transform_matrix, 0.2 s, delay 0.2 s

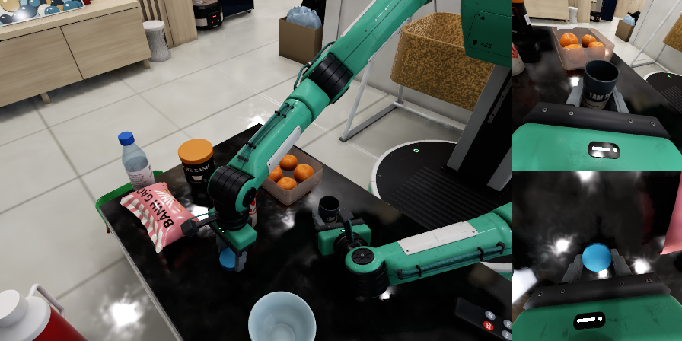R 781 -219 18, 13 0 -99, 0 -100 1, 54. L 535 -149 33, -47 -83 -31, -87 49 0, 45. Camera 974 143 654, -45 -58 -68, -76 64 -4
right matrix: 0.991 0.002 0.134 0.781 0.003 -1.000 -0.005 -0.219 0.134 0.005 -0.991 0.018; gripper: 0.054
left matrix: -0.157 -0.870 -0.468 0.535 -0.269 0.494 -0.827 -0.149 0.950 -0.004 -0.312 0.033; gripper: 0.045

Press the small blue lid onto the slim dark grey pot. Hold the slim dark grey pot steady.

right matrix: 0.991 0.024 0.133 0.776 0.024 -1.000 -0.002 -0.218 0.133 0.005 -0.991 0.033; gripper: 0.041
left matrix: -0.158 -0.870 -0.467 0.535 -0.269 0.494 -0.827 -0.149 0.950 -0.005 -0.312 0.033; gripper: 0.034
